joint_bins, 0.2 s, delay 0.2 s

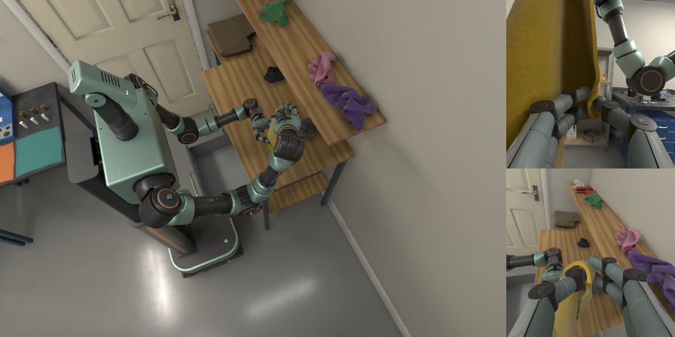R joints 46 1 111 61 -106 51, 555 -47 1328, 34 83 -44, 93 -24 26, 0, tips 0 -7 146, 12 5 147, -12 5 147. L joints 17 -4 79 100 -88 6, 511 -20 1122, 0 -97 25, -100 0 1, 0, tips 0 11 146, 12 -8 147, -12 -5 147. Torso joints 807. Base. Camera 274 -607 2148, 11 43 -90, 93 -36 -6

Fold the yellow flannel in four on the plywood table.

124 138 124 136 128 124 0 128 128 128 128 128 128 128 128 128 133 142 137 117 126 141 0 128 128 128 128 128 128 128 128 128 128 128 128 128
